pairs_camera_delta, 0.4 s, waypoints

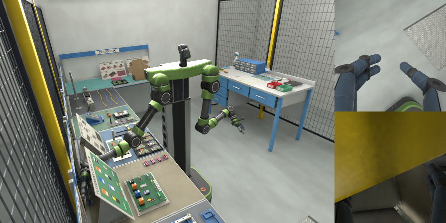R -447 488 1173, 27 81 -52, -6 56 83, 126, tips 0 -75 146, 12 74 147, -12 74 147. L 711 184 1990, 64 73 26, -21 49 -85, 35, tips 0 26 146, 12 -25 147, -12 -25 146. Base. Camera 1866, -5 -90 -43

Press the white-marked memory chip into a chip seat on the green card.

R: position x=-4 y=-1 z=+2 rotation rx=+0.8 ry=+1.0 rz=+0.5 thumb thumb_x=+0 thumb_y=+0 thumb_z=+0 index index_x=+0 index_y=-1 index_z=+0 middle middle_x=+0 middle_y=+0 middle_z=+0 | L: position x=+0 y=+0 z=+0 grip=+1 thumb thumb_x=+0 thumb_y=+0 thumb_z=-1 index index_x=+0 index_y=-1 index_z=+0 middle middle_x=+0 middle_y=+0 middle_z=+0 | base forward=+0 left=+0 turn_left=+0.0
